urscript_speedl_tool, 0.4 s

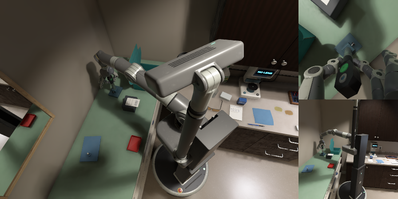R -415 1129 916, 0 100 0, -92 0 -39, 22, tips 0 -25 176, 30 98 175, 0 21 178, -30 100 175. Base. Camera 2153, -6 85 53, 100 7 0

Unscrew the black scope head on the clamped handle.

speedl(in_tool([0.001, -0.002, 0.000, 0.01, 0.00, -1.62]), a=5)
rq_move(243)
set_thumb([0.000, 0.000, 0.000])
set_index([0.000, 0.000, 0.000])
set_middle([0.000, 0.000, 0.000])
set_ring([0.000, 0.000, 0.000])
set_base([0.000, 0.000, 0.000])
